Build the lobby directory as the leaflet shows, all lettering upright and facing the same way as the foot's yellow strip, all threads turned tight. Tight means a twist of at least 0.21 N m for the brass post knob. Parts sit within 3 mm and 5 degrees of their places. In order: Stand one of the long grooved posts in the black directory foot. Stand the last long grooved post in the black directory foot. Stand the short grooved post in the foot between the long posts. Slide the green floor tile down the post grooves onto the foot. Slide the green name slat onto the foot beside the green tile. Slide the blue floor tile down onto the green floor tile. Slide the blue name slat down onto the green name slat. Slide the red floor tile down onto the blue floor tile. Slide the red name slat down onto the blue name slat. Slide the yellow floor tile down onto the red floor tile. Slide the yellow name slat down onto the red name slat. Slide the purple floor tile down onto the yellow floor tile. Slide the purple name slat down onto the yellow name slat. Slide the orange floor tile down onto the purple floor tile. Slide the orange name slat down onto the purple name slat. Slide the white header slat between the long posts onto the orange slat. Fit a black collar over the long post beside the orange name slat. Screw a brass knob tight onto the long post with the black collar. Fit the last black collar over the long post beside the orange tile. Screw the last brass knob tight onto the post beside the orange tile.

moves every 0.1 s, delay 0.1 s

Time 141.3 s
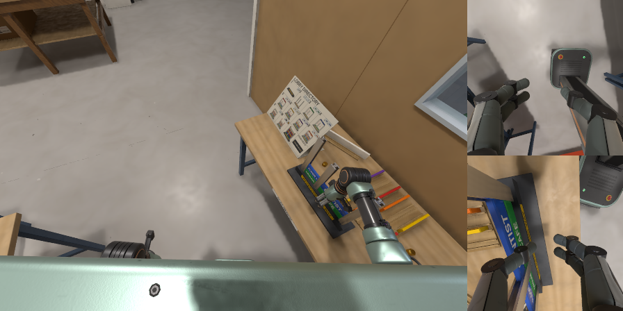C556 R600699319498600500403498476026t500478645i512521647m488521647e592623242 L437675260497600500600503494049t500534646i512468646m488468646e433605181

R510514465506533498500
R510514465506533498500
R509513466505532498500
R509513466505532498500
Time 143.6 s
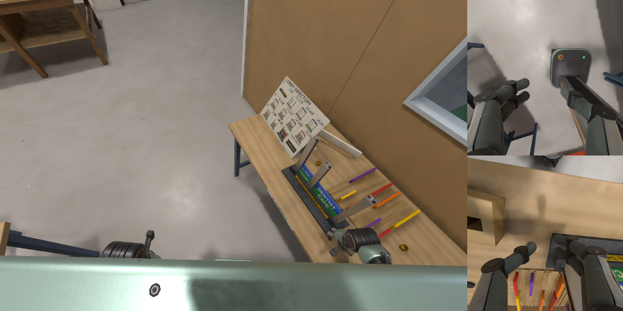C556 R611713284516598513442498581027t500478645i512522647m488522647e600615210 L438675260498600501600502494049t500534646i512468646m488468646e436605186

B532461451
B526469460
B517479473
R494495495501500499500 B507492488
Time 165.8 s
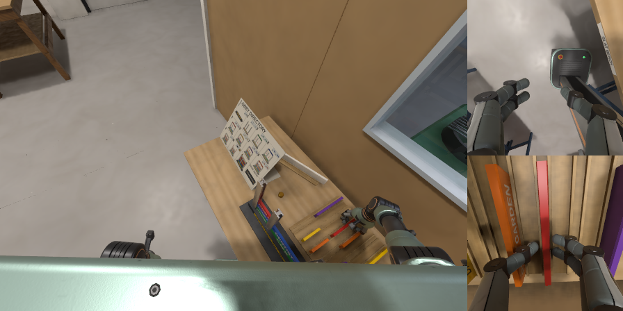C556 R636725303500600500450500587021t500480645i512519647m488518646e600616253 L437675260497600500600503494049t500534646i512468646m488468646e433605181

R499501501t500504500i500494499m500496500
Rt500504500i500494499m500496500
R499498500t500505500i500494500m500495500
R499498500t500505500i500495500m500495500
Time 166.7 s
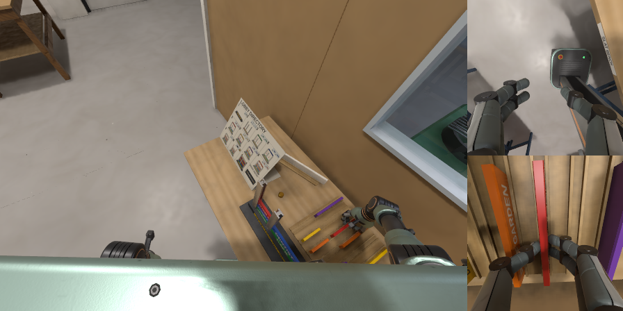C556 R636725304500600500451500587009t500485646i512512647m488512647e600616254 L437675260497600500600503494049t500534646i512468646m488468646e433605181

R497466500500497500500
R493456501500493500500i500480491m500482492
R485451501500485500500m500482491
R478449503500476500500
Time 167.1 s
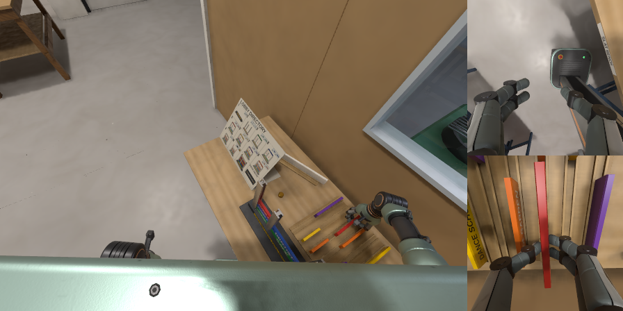C556 R634712304500600500447500585006t500488645i512511647m488511646e606614241 L437675260497600500600503494049t500534646i512468646m488468646e433605181

R474449504500472501500
R473448504500472501500
R474448504500472501500
R474448503499471500500
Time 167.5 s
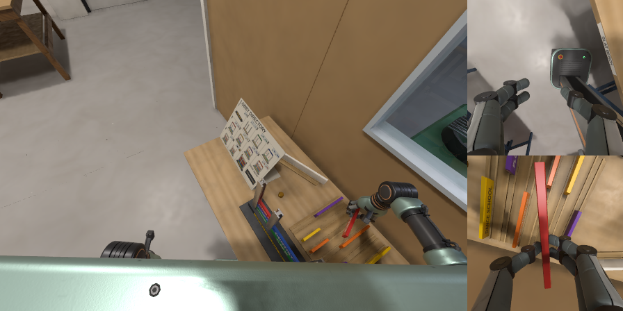C556 R624690305501600501419500559006t500488645i512511647m488511646e615607230 L437675260497600500600503494049t500534646i512468646m488468646e433605181

R475449504499472500500
R475449504500472501500
R474447504500472501500
R475448504499472501500
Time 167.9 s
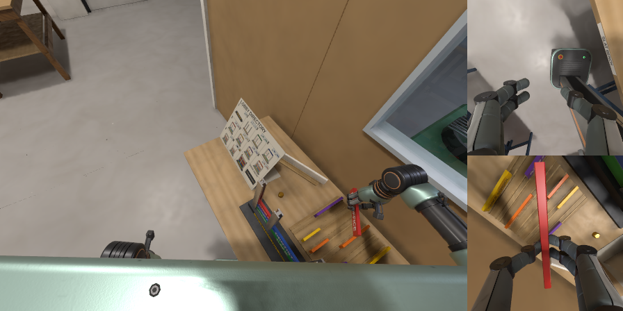C556 R613668307501600500402501519006t500488645i512511647m488511646e624596229 L437675260497600500600503494049t500534646i512468646m488468646e433605181

R475448505500472501500
R475450504500473500500
R479457503500476500500
R483466503500481500500
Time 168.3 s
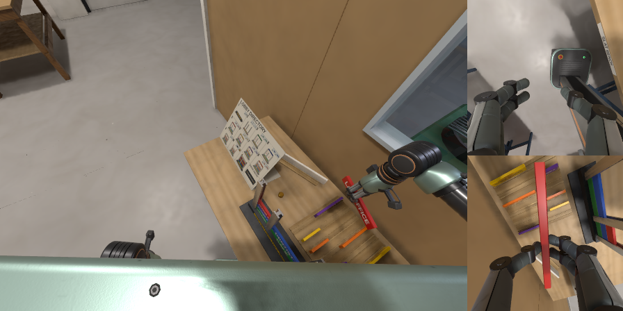C556 R602646308500600500403500478006t500488645i512511647m488511646e630585234 L437675260497600500600503494049t500534646i512468646m488468646e433605181

R490480501499490500500
hold
R500499500500500501500
R500499500
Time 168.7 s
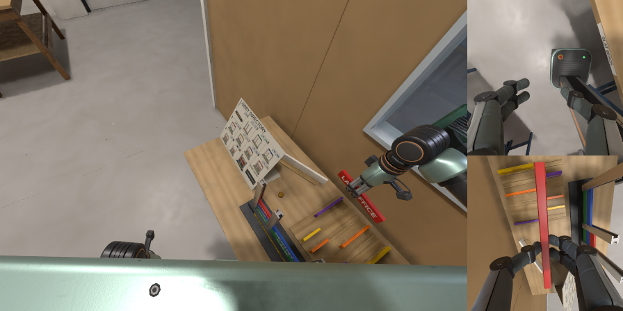C556 R598636309500600500408500461006t500488645i512511647m488511646e631585237 L437675260497600500600503494049t500534646i512468646m488468646e433605181

hold
hold
hold
R498499500
R497499499
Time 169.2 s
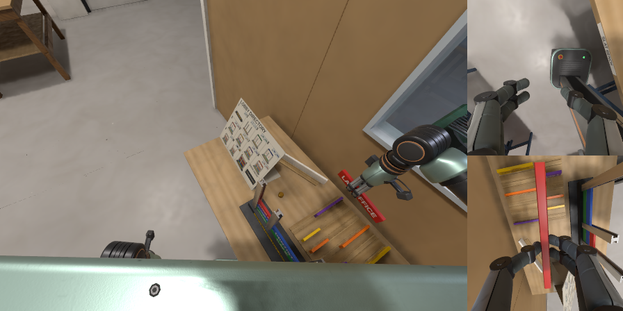C556 R598636309500600500408500461006t500488645i512511647m488511646e631584237 L437675260497600500600503494049t500534646i512468646m488468646e433605181

hold
hold
hold
B498502501
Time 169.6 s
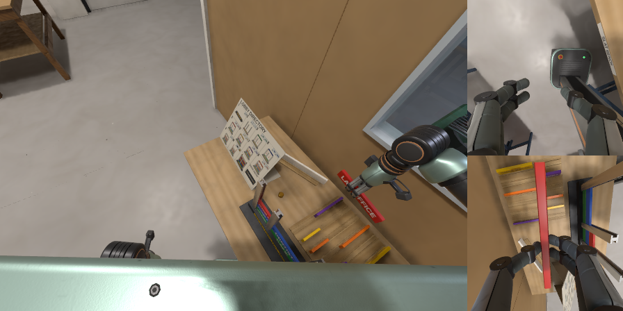C556 R598637309500600500408500461006t500488645i512511647m488511646e631585237 L437675260497600500600503494049t500534646i512468646m488468646e433605181

B491508503
B481516506
R496496496 B472524509
B464531512
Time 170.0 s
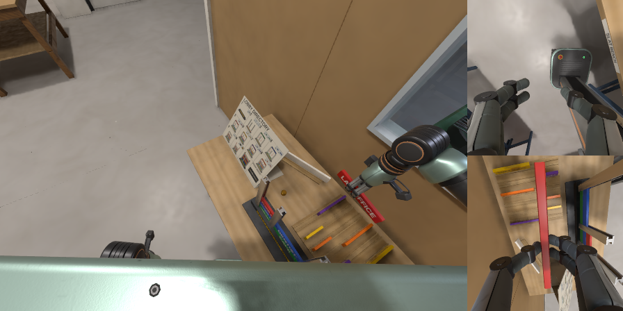C557 R597637308499600499408499461006t500488645i512511647m488511646e630585236 L436674258496600499600504494049t500534646i512468646m488468646e431605180

B457537514
B455539516
B453541516
B453540516
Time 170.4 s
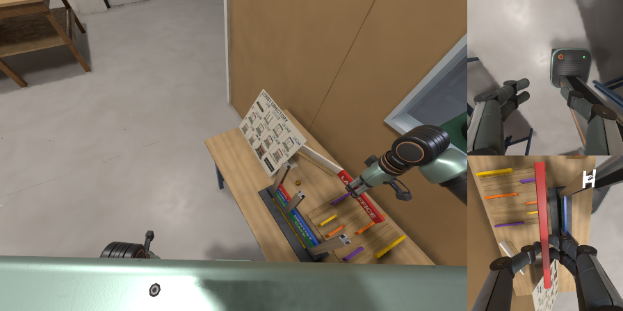C556 R598636309500600500408500461006t500488645i512511647m488511646e634585239 L437675260497600500600503494049t500534646i512468646m488468646e435605184

B456538515
B461534514
B467528511
B475521508
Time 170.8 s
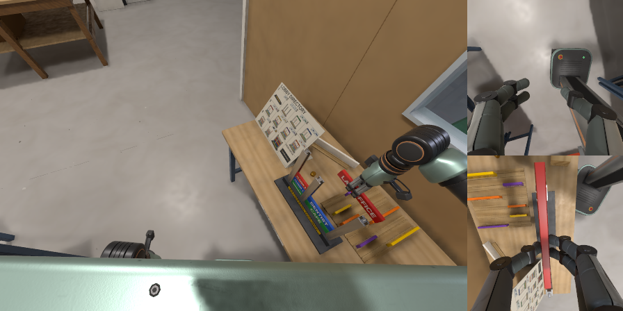C556 R598636309500600500408500461006t500488645i512511647m488511646e633585239 L437675260497600500600503494049t500534646i512468646m488468646e435605184

Rt500523488i500479490 B485513505
B495505502
hold
hold
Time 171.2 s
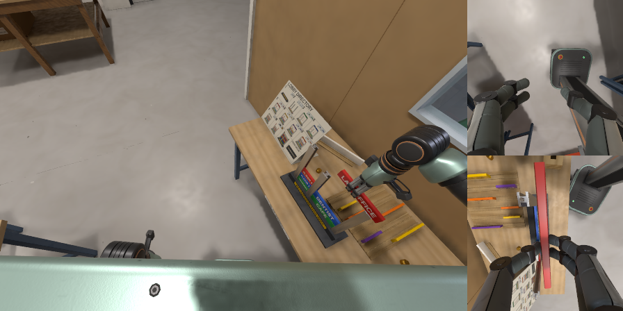C556 R598636310500600500408500461006t500488645i512511647m488511646e632585239 L437675260497600500600503494049t500534646i512468646m488468646e434605183

hold
R498498498
hold
hold
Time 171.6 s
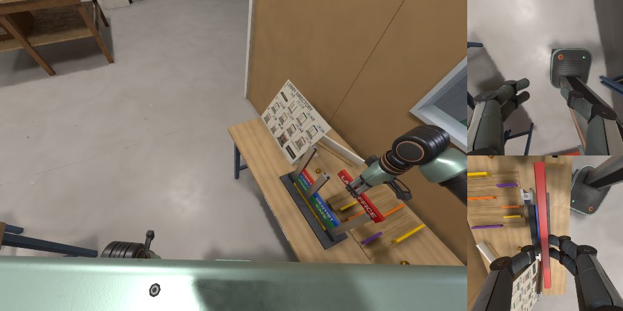C556 R598637309499600500408499461006t500488645i512511647m488511646e630585237 L437675259497600500600503494049t500534646i512468646m488468646e432605181

hold
hold
R500501501
R499506501
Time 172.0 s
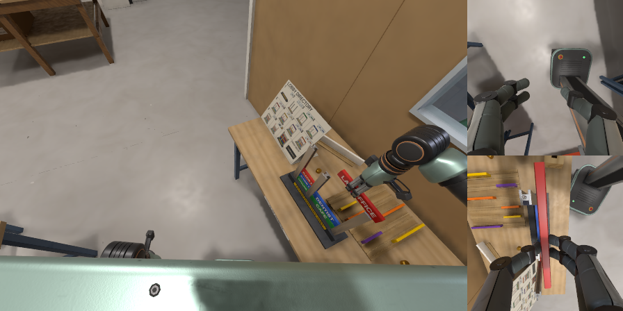C556 R598636309500600500408500461006t500488645i512511647m488511646e631585238 L437675260497600500600503494049t500534646i512468646m488468646e433605181

R498512501
R498513501
R498510501
R499505501
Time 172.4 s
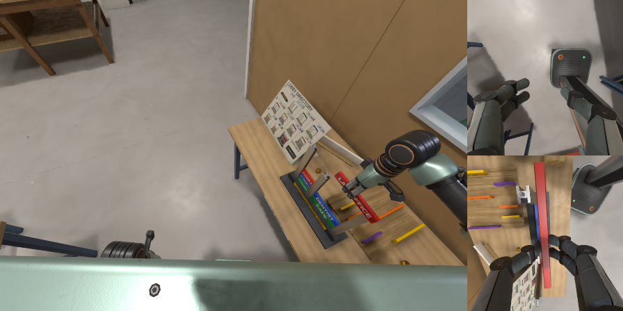C556 R598641310499600500408499461006t500488645i512511647m488511646e627592237 L437675260497600500600503494049t500534646i512468646m488468646e433605181

hold
hold
R499499499
hold
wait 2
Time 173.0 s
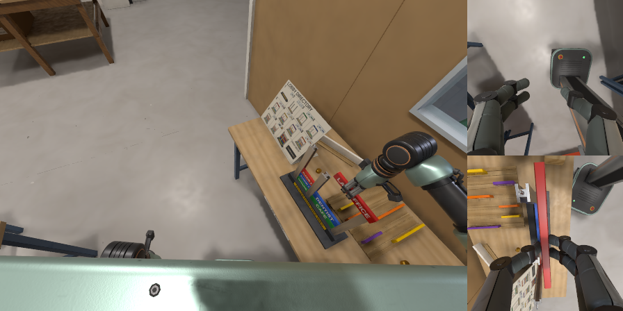C556 R598643310500600500408500461006t500488645i512511647m488511646e625595237 L437675260497600500600503494049t500534646i512468646m488468646e433605181

hold
R500499499
hold
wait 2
R503502515498501501500
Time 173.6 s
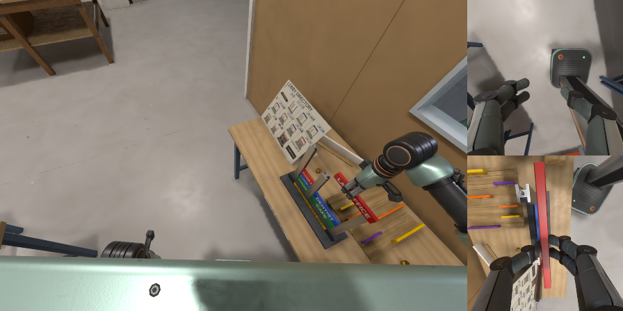C556 R598643310500600500408500461006t500488645i512511647m488511646e625594236 L437675260497600500600503494049t500534646i512468646m488468646e433605181

R506505529497501503500
R508507526
R512507515499500500500
R509506506
